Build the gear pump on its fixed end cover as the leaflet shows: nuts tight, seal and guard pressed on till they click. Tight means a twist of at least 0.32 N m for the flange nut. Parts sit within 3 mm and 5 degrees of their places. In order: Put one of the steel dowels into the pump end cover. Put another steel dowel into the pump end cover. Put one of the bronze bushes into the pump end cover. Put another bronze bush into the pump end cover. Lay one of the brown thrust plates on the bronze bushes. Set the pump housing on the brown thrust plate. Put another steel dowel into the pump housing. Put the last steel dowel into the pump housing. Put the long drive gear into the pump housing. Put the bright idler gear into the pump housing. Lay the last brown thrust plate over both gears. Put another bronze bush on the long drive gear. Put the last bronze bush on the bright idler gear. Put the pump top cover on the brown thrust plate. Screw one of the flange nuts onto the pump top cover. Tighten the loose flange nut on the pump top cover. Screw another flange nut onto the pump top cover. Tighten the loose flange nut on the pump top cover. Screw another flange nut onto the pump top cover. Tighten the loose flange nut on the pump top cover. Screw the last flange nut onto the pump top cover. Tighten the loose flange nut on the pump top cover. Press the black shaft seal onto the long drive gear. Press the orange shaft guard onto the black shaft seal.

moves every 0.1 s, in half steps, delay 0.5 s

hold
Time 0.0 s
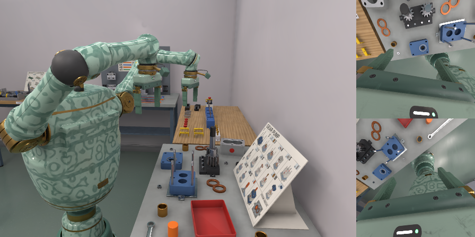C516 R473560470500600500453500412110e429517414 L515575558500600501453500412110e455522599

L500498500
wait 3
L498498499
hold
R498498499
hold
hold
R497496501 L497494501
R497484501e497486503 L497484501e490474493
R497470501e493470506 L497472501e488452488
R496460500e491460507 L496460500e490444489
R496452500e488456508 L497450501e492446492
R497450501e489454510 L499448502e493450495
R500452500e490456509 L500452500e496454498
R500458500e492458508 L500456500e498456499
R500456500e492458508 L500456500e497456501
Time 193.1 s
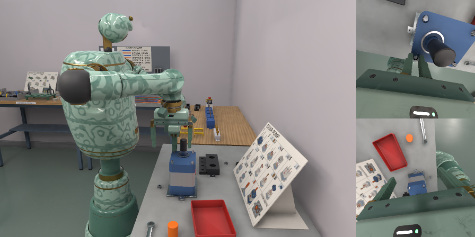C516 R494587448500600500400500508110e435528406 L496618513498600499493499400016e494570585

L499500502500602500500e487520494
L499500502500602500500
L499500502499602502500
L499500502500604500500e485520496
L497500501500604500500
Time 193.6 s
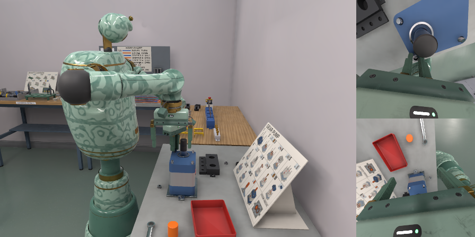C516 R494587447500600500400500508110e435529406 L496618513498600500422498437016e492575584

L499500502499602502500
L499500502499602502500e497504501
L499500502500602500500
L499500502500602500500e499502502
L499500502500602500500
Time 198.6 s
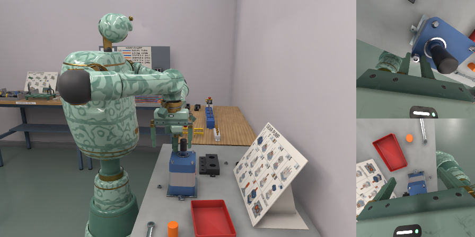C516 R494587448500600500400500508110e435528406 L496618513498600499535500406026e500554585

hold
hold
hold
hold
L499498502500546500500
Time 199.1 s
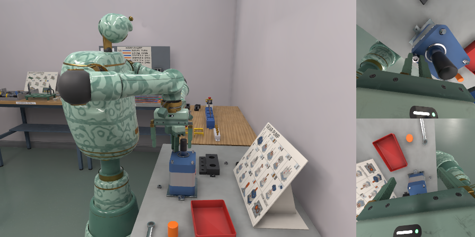C516 R494587448500600500400500508110e435529406 L496619513498600499543500410016e501554585

L497500501500590500500
L497500501499604502500
L497500501499606502500
L497500503500606500500e493526501
L497500503500606500500
L498500506499606502500
L498500506502606501500
L498500506502606501500e490524498
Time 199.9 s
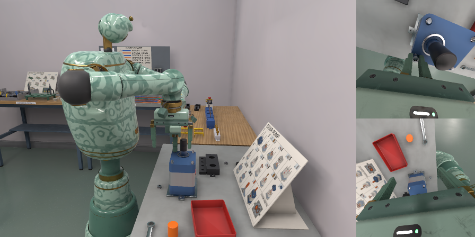C516 R494587447500600500400500508110e435529406 L496619513498600499481499402016e500557585

L498500506502606501500
L499500506500606500500
L499500506500606500500
L499500506502606501500e489522500
L501500507502606501500
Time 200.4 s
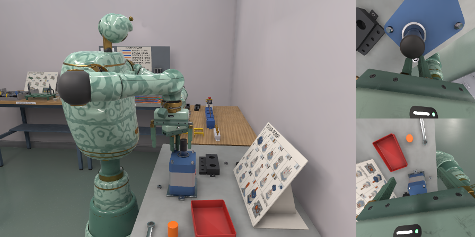C516 R494587447500600500400500508110e435529406 L496619512498600500407498463016e497564585

L502500505500606500500
L502500505500606500500
L502500505500606500500e487522499
L503500503500606500500
L503500503500606500500
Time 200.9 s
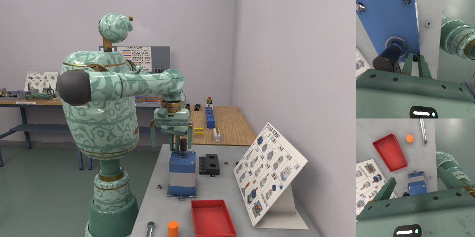C516 R494587447500600500400500508110e435529406 L495619513499600500419499559016e495569585

L504500502500606500500e488520497
L504500502500606500500
L502500501500606500500
L503500499500606500500e485520496
L501500498499604502500
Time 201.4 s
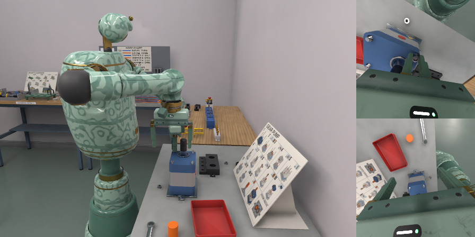C516 R494587448500600500400500508110e435528406 L495619513499600499507501600016e492574584

L501498498499604502500
L501498498497598501510e485518496
L499498497497560501500
L498500499500520500500
hold
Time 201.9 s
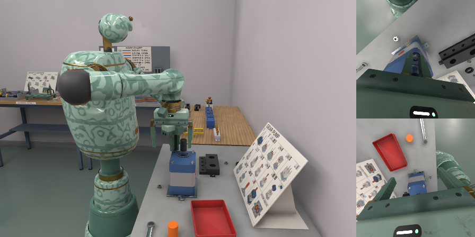C516 R494587448500600500400500508110e435528406 L496619513499600499588501547016e489579583

L500500500500500500500
hold
hold
hold
L499498502500456500500
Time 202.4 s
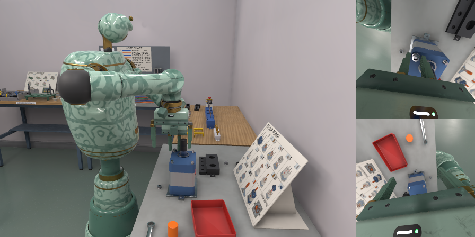C516 R494587448500600500400500508110e435528406 L496619513499600499600501492026e487582582

L499498502500410500500
L501500503501396498500e513486506
L501500503501394498500
L499500502500394500500
L500498500500396500500e512484503
L500498500500396500500
L497498501500394500500
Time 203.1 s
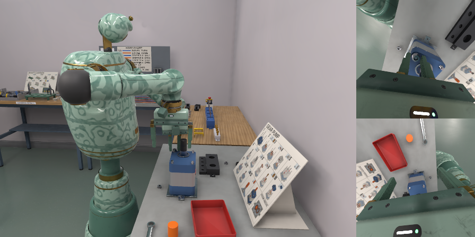C516 R494587448500600500400500508110e435528406 L496619513499600499594501535026e489579583

L497500501500394500500e510482502
L499500502501396498500
L499498502501396498500
L500500500500394500500e509484499
L500500500500394500500
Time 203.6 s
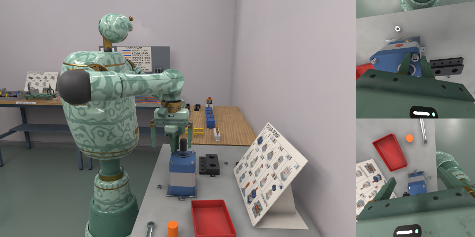C516 R494587448500600500400500508110e435529406 L496619513500600499521501598026e492574584

L499500502500396500500
L500498500500396500500
L498498499500394500500e507484499
L498498499500394500500
L500498500500396500500
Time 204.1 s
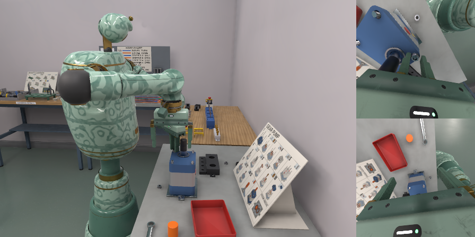C516 R494587448500600500400500508110e435529406 L496619513500600500428499570026e495569585

L500498500500396500500
L499500502500394500500e506484502
L499500502500394500500
L500498500500396500500
L500498500500396500500
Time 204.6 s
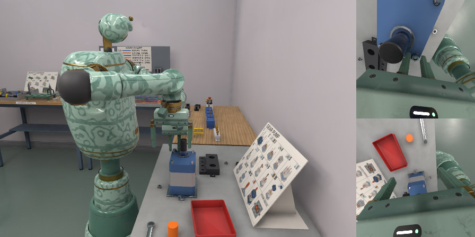C516 R494587448500600500400500508110e435529406 L496619513499600501403499477026e498563585

L501498498498396499500e506482501
L500500500500396500500
L499498502500402500500
L500498500500438500500
hold
